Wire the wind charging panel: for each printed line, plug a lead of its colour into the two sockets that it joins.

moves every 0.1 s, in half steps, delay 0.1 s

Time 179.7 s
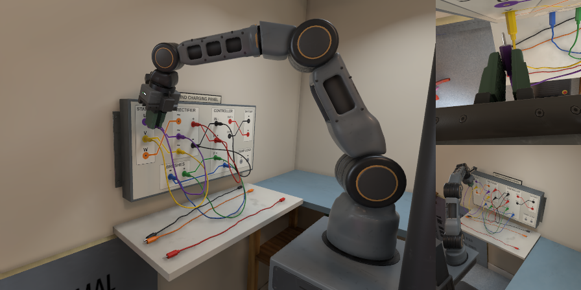C508 R452513421469591529569500572012e550464388

hold
hold
hold
hold
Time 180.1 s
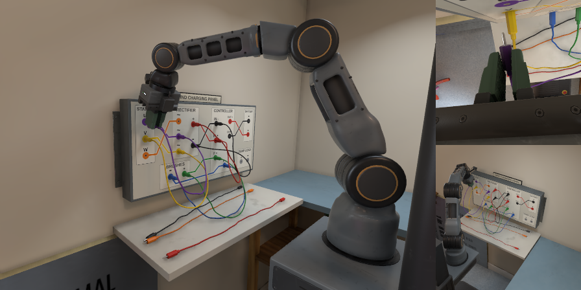C508 R452513421469591529569500573012e550464388

hold
R497492510500502500500
R496484521
R494486523
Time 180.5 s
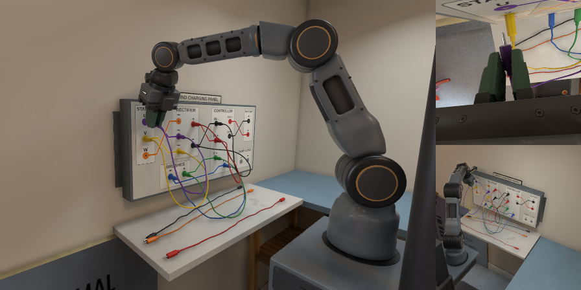C508 R451512422469591529569500572012e550464388

R494492519
R492498515
R491500511
R489500511
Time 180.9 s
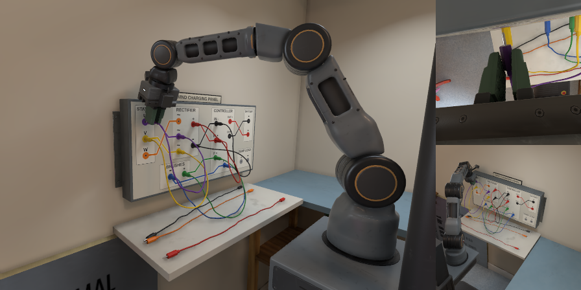C508 R450511426470591529569500572012e548466390

R487500511
R486500516
R484500518502500502500
R484500518
